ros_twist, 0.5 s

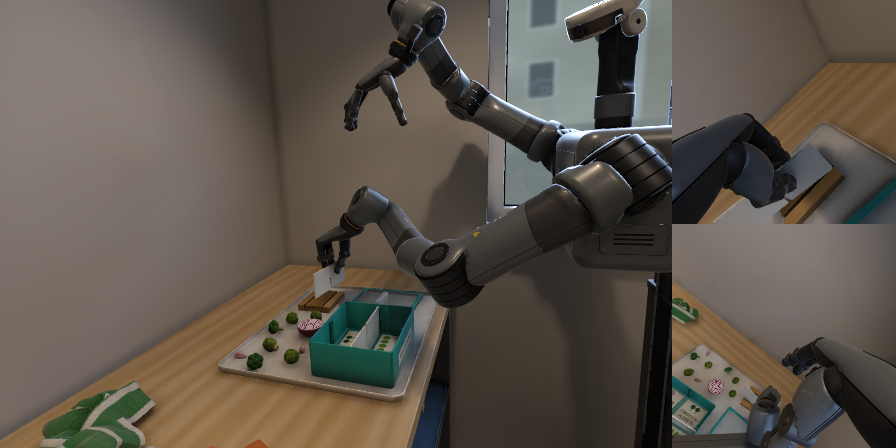R 504 50 477, 0 0 -100, 100 0 0, 96, tips 17 -13 122, 29 106 123, 6 107 125, -18 107 121. L 662 -51 108, 10 -3 -99, -97 21 -10, 0, tips 17 -38 123, 24 -52 124, 6 -51 124, -13 -41 60. Base. Camera 271 928 427, 35 -92 -19, -94 -35 -6

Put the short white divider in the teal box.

right_twist: {linear: {x: 0.000, y: 0.000, z: 0.000}, angular: {x: 0.00, y: 0.00, z: 0.00}}
right_gripper: {position: 0.096}
right_thumb: {thumb_x: 0.000, thumb_y: 0.000, thumb_z: 0.000}
right_index: {index_x: 0.000, index_y: 0.000, index_z: 0.000}
right_middle: {middle_x: 0.000, middle_y: 0.000, middle_z: 0.000}
right_ring: {ring_x: 0.000, ring_y: 0.000, ring_z: 0.000}
left_twist: {linear: {x: -0.098, y: 0.126, z: 0.038}, angular: {x: 0.01, y: -0.01, z: -0.72}}
left_gripper: {position: 0.000}
left_thumb: {thumb_x: 0.000, thumb_y: 0.000, thumb_z: 0.000}
left_index: {index_x: 0.000, index_y: 0.000, index_z: 0.000}
left_middle: {middle_x: 0.000, middle_y: 0.000, middle_z: 0.000}
left_ring: {ring_x: 0.000, ring_y: -0.004, ring_z: -0.006}
cmd_vel: {linear: {x: 0.000, y: 0.000}, angular: {z: 0.000}}
